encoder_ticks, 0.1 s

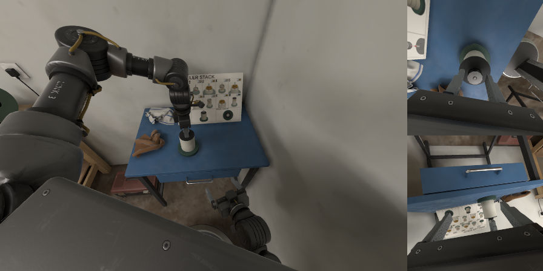R joints -24 -1 -32 130 -5 -49 -13, 346 19 870, 67 57 -47, -65 76 0, 110. L joints 104 31 -116 102 -69 8 -81, 526 245 951, 0 -1 -100, -87 -49 1, 48. Torso joints 764. Base. Head 18 50. Camera 123 24 1455, 61 20 -77, 31 -95 0
1771,2041,1684,3531,1990,1488,1904,110,3226,2401,725,3206,1266,2137,1124,48,764,0,0,2048,2252,2617

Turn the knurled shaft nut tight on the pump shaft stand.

1771,2041,1684,3530,1990,1488,1904,110,3200,2412,772,3203,1230,2119,1485,48,764,0,0,2048,2253,2617
